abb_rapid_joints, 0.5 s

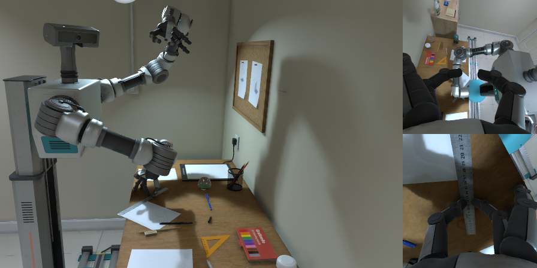R joints 68 3 -99 92 -113 82 132, 366 72 18, 1 -1 -100, -78 63 -1, 7, tips 0 -15 145, 23 86 142, 0 10 146, -23 82 143. L joints 106 29 -50 81 -49 89 -102, 424 54 716, -13 -82 -56, -99 5 16, 26, tips 0 23 129, 23 -103 129, 0 -21 130, -23 -103 129. Torso joints 690. Base. Camera 425 -1299 697, 12 96 -26, 99 -12 4
T_ROB_R: MoveAbsJ [67.8,3.1,-98.8,92.2,-113.5,81.9,131.7], vmax, fine, tool0;
T_ROB_R: g_MoveTo 6.8;
T_ROB_R: Set_thumb [0.0,-14.7,144.9];
T_ROB_R: Set_index [23.0,85.7,141.6];
T_ROB_R: Set_middle [0.0,9.8,146.5];
T_ROB_R: Set_ring [-23.0,82.2,143.2];
T_ROB_L: MoveAbsJ [106.1,29.2,-49.7,80.6,-48.9,89.4,-102.3], vmax, fine, tool0;
T_ROB_L: g_MoveTo 25.9;
T_ROB_L: Set_thumb [0.0,22.6,129.0];
T_ROB_L: Set_index [23.0,-102.7,129.1];
T_ROB_L: Set_middle [0.0,-21.0,130.4];
T_ROB_L: Set_ring [-23.0,-102.7,129.1];
Set_torso [690.2];
Set_base [0.0,0.0,0.0];

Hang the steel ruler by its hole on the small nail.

T_ROB_R: MoveAbsJ [65.3,3.3,-97.2,94.2,-115.6,84.3,149.0], vmax, fine, tool0;
T_ROB_R: g_MoveTo 0.0;
T_ROB_R: Set_thumb [0.0,-1.8,139.3];
T_ROB_R: Set_index [23.0,79.4,144.3];
T_ROB_R: Set_middle [0.0,-8.8,136.8];
T_ROB_R: Set_ring [-23.0,78.2,145.2];
T_ROB_L: MoveAbsJ [106.2,29.2,-49.7,80.6,-48.9,89.4,-102.3], vmax, fine, tool0;
T_ROB_L: Set_thumb [0.0,22.2,128.8];
T_ROB_L: Set_index [23.0,-103.0,129.3];
T_ROB_L: Set_middle [0.0,-21.4,130.5];
T_ROB_L: Set_ring [-23.0,-103.0,129.3];
Set_base [0.0,-0.2,0.0];
